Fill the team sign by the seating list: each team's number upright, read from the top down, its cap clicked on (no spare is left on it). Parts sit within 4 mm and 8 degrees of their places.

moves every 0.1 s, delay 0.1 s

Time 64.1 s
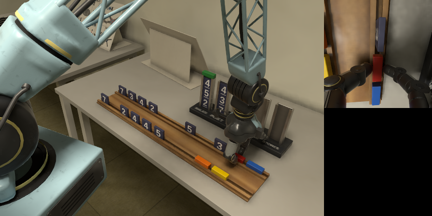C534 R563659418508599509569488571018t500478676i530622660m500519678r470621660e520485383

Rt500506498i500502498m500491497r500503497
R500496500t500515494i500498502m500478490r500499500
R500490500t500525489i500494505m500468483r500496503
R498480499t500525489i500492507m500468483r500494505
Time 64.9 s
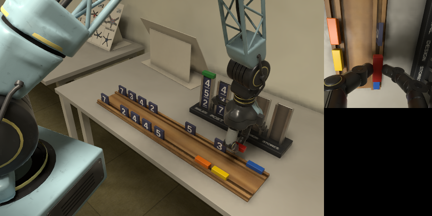C534 R560644417508599509569488571012t500480675i530611668m500516677r470611668e513475379

R487454520i500497502
R489460530
R491466539
R494473546r500499501
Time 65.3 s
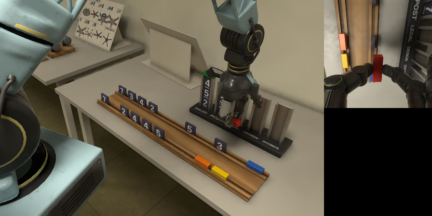C534 R555624427508599509569488571012t500480675i530605672m500516677r470608670e499462377

R497480549
R500485551
R503489552e500511520
R505492553e503515522
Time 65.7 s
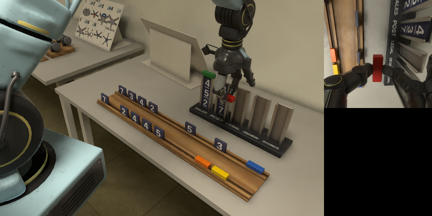C534 R554616448508599508569488571012t500480675i530605672m500516677r470606671e492463385

R508495552
R509497549501499500500
R509499543
R509499533
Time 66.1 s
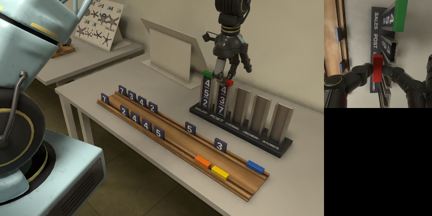C534 R557614470507599508569489572012t500480675i530605672m500516677r470606672e494470395

R507500524
R504500514
R502500505
hold
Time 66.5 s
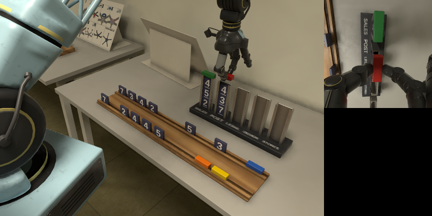C534 R560614479508599509569489572012t500480675i530605672m500516677r470606672e496476401

hold
R500501500
R499506500499500501500
R499512500498500503500
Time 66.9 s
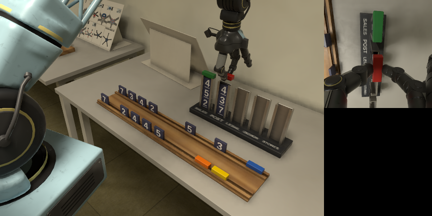C534 R560614479508599509569488572012t500480675i530605672m500516677r470606672e496476401

R500514500498500502500
R501511500
R499507500
R500507499
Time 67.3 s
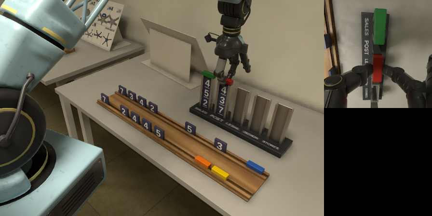C534 R560620479505600507569492572012t500480675i530605672m500516677r470606672e498480404

R500508499
R500509500
R500509500
hold
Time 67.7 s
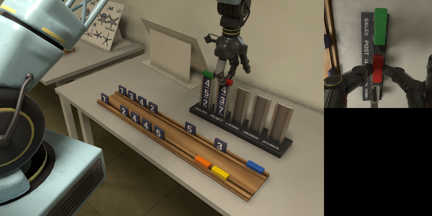C534 R560620479506600507569491572012t500480675i530605672m500516677r470606672e498480404

hold
R500502500
R500497500
R500497500
hold
